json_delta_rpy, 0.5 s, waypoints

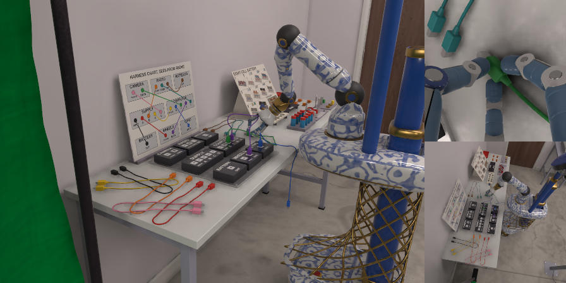R 503 -38 818, 62 23 -75, -70 -26 -66, 15, tips 0 -15 147, 15 7 147, -15 7 147. Base. Camera -192 1474 1375, 49 -80 -34, -85 -52 0

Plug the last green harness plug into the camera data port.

{"arm": {"position": {"x": 0.3, "y": 0.2, "z": 6.6}, "grip": 0.00, "thumb": {"thumb_x": 0.0, "thumb_y": 8.0, "thumb_z": -3.7}, "index": {"index_x": -12.5, "index_y": -5.4, "index_z": -6.1}, "middle": {"middle_x": 12.6, "middle_y": -5.4, "middle_z": -6.1}}, "base": {"forward": 0.1, "left": 0.0, "turn_left": 0.0}}
